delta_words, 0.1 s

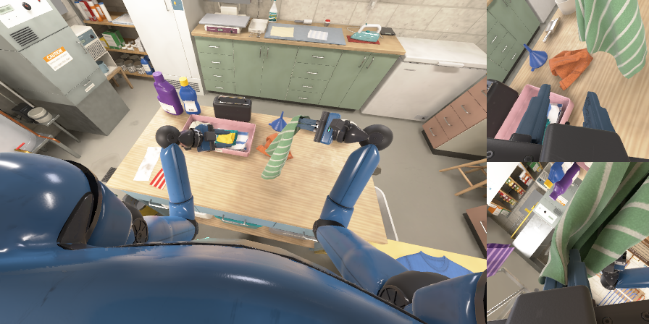R 192 411 420, -79 27 55, -18 75 -63, 6. L -68 511 427, 75 52 40, 11 51 -85, 42. Base. Camera 851, 0 85 53, 100 0 0

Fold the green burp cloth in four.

R right 1 up 10 near 2 tipnear 4 cw 1 tipleft 3 close 6 L right 6 down 19 near 2 tipnear 7 cw 1 tipright 6 B500500500
